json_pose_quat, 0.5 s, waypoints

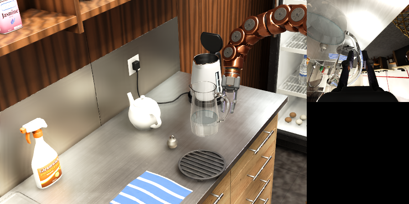R 431 -316 126, 28 49 -83, -91 41 -6, 23. Camera 883 1066 991, -10 -87 -49, -98 16 -8
{"arm": {"position": [0.431, -0.316, 0.126], "rotation": [0.263, -0.525, 0.798, 0.134], "gripper": 0.023}}

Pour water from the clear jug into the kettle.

{"arm": {"position": [0.430, -0.315, 0.127], "rotation": [0.262, -0.526, 0.798, 0.130], "gripper": 0.000}}
